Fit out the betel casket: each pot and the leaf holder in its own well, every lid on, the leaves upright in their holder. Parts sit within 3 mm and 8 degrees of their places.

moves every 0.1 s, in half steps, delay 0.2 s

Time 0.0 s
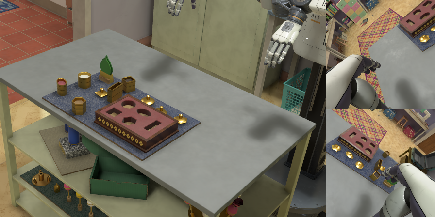C533 R538688730500600500434500425096t515488623i521606624m504606625r487607622l472604602e585676816 L618698652500600500566500575096t515512623i521394624m504394625r487393622l472396602e696643613

hold
B500498503
B500492510
B500484519
B500475529
B499466539
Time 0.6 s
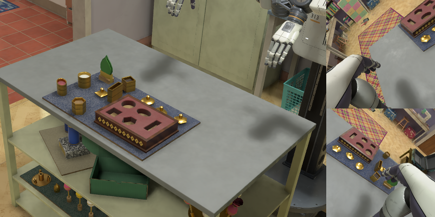C533 R537688729499600500435500424096t515488623i521606624m504606625r487607622l472604602e583676815 L618698652500600500565500576096t515512623i521394624m504394625r487393622l472396602e696643614

B498459547
B496452555
B493446562
B490441567
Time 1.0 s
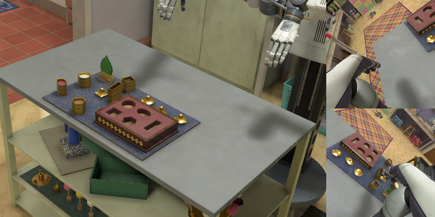C533 R526688719500600500445500416096t515488623i521606624m504606625r487607622l472604602e564676811 L617698653500600500555500584096t515512623i521394624m504394625r487393622l472396602e699643624

B487437572
B483435574
B478435576
B474436577
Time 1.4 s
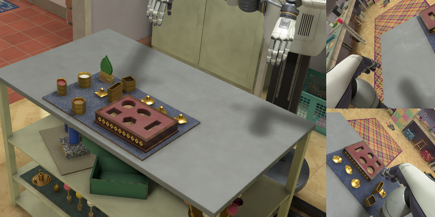C533 R514688704500600500464500407096t515488623i521606624m504606625r487607622l472604602e533676802 L617698658500600500536500593096t515512623i521394624m504394625r487393622l472396602e703643646

B471438576
B469442573
B467446570
B467453565
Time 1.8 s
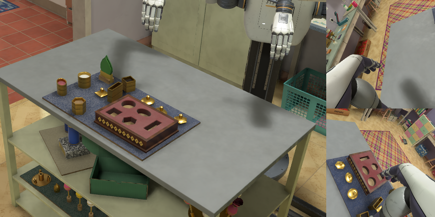C533 R509688691500600500486500401096t515488623i521606624m504606625r487607622l472604602e504676790 L619698670500600500514500599096t515512623i521394624m504394625r487393622l472396602e705643677

B468459560
B470466553
B473472546
B478478537
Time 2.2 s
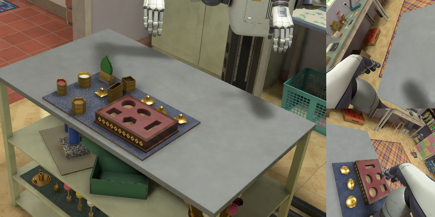C533 R510688683500600500506500400096t515488623i521606624m504606625r487607622l472604602e485676778 L622698684500600500495500600096t515512623i521394624m504394625r487393622l472396602e705643708

B483484528
B489490518
B495496508
hold
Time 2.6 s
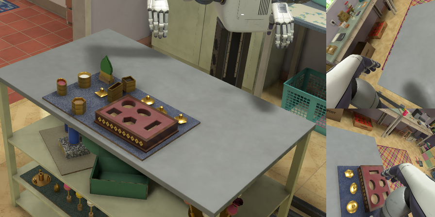C533 R513689680500600500516500401096t515488623i521606624m504606625r487607622l472604602e478676771 L624698693500600500484500599096t515512623i521394624m504394625r487393622l472396602e704643727

hold
hold
hold
hold
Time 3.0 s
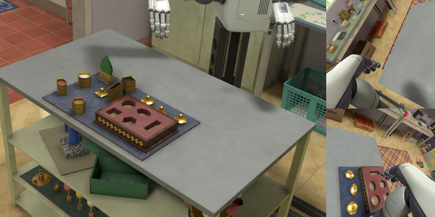C533 R514688680500600500517500401096t515488623i521606624m504606625r487607622l472604602e477676771 L625698693500600500484500599096t515512623i521394624m504394625r487393622l472396602e704643730

hold
hold
hold
hold
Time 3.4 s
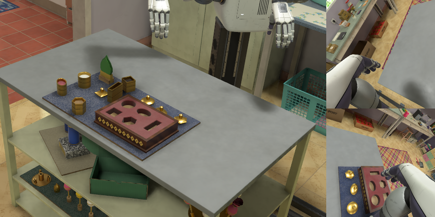C533 R514688680500600500517500401096t515488623i521606624m504606625r487607622l472604602e477676771 L625698693500600500484500599096t515512623i521394624m504394625r487393622l472396602e704643730

hold
E487500
E465500
E446500
E445500
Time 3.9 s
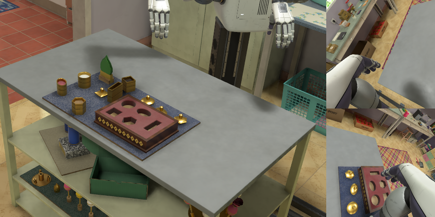C533 R514688680500600500517500401096t515488623i521606624m504606625r487607622l472604602e477676771 L625698693500600500484500599096t515512623i521394624m504394625r487393622l472396602e704643730

E462500
hold
hold
hold
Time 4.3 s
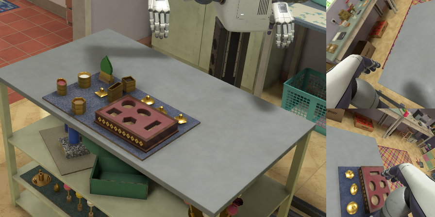C533 R514689680500600500517500401096t515488623i521606624m504606625r487607622l472604602e477676771 L625698693500600500484500599096t515512623i521394624m504394625r487393622l472396602e704643730

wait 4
Rr500497501
Ri501500500m501500500r500476499l501488505
Ri502500500m502500500r501442481l504457504
Ri502500500r502440455l507437480
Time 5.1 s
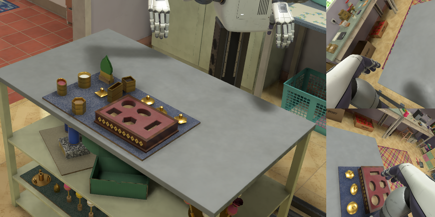C533 R514689680500600500517500401096t515488623i521606624m504606625r487605622l472604602e477676771 L625698693500600500484500599096t515512623i521394624m504394625r487393622l472396602e704643730

Rr503462450l506450456
Rl503478457
Rr501499489l500498476
Rr500500498l500501494
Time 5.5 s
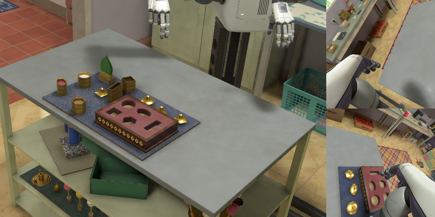C533 R514689680500600500517500401096t515488623i523606624m506606625r490540576l479538575e477676771 L625698693500600500484500599096t515512623i521394624m504394625r487393622l472396602e704643730

R497496502t500508501i501489501m500492500r500501496l500501497
R485486510500496500500t500512501i501485501m500488500
R468484520500492500500t500513501i500487500m500488500
R443500533500490500500t500512500i500489500m500488500
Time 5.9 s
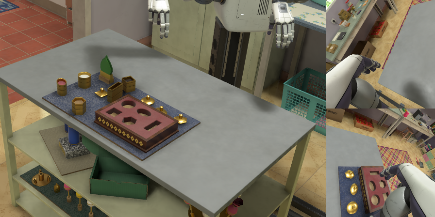C533 R513688680500600500517500401093t515492624i524599626m506602625r490540568l478539561e477676771 L625698693500600500484500599096t515512623i521394624m504394625r487393622l472396602e704643730

R426522544500488500500t500506500i500495500m500489500
R424546548500486500500t500506500i500495500m500495500
R431566541500486500500t500502500i500499500m501500500
R445580532500486500500t500511500i500495500m500497500r500500498l501500498
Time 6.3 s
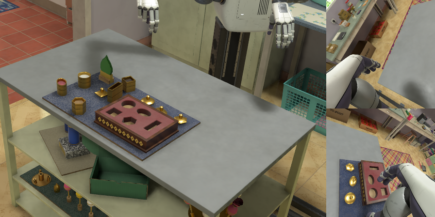C533 R501690688499600500525500403066t515505624i524586625m506587625r490541567l478539560e477671783 L625698693500600500484500599096t515512623i521394624m504394625r487393622l472396602e704643730

R457590525500486500500t500501500i500499500m500499500r500500499l501500499
R466596521500486500500t500510500i500495500m500494499r500500498l500500499
R473600517500486500500t500497500i500502500m500499500r500500501l500500501
R480600513500488500500
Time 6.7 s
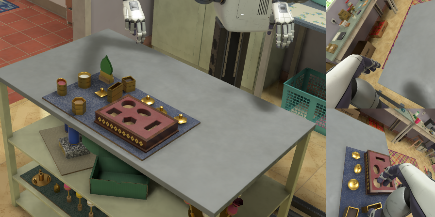C533 R490707694500600500535500406058t515511624i524583625m506585625r490540566l479539559e479670796 L625698693500600500484500599096t515512623i521394624m504394625r487393622l472396602e704643730

R485602507500488500500r500500501
R489602505500486500500t500498500
R493598504500486500500
R495586503500488500500
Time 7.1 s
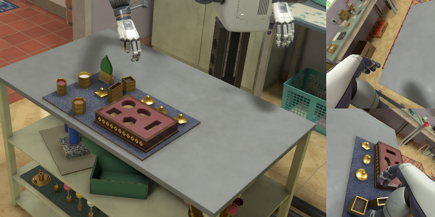C533 R486728697500600500543500410060t515509624i524584625m506584625r490540566l479539560e479672798 L625698693500600500484500599096t515512623i521394624m504394625r487393622l472396602e704643730

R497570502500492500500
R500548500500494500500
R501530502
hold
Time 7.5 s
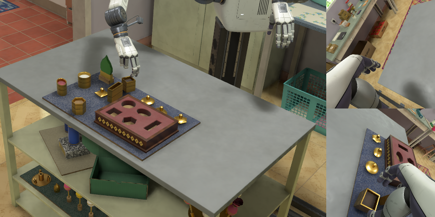C533 R485745697501600500550500414060t515509624i524584625m506584625r490540566l479539560e478675795 L625698693500600500484500599096t515512623i521394624m504394625r487393622l472396602e704643730

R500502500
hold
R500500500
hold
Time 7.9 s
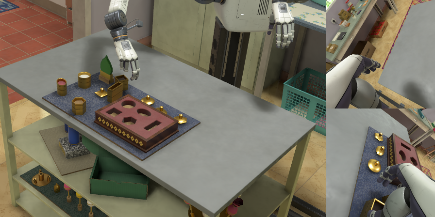C533 R485748697500600500551500414060t515509624i524584625m506584625r490540566l479539560e478676794 L625698693500600500484500599096t515512623i521394624m504394625r487393622l472396602e704643730

R497498502499500506500
R486494504492500517500
R476490508484500527500
R468492509480500532500e510490539
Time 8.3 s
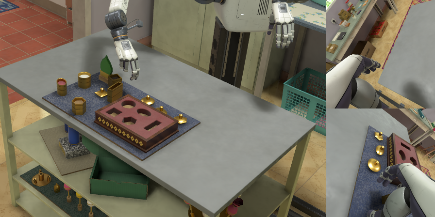C533 R484748697497600499551500414060t515509624i524584625m506584625r490540566l479539560e478676794 L625698693500600500484500599096t515512623i521394624m504394625r487393622l472396602e704643730

R468500509481500531500
R474512507485500526500
R482516504490500518500
R492512503494500509500
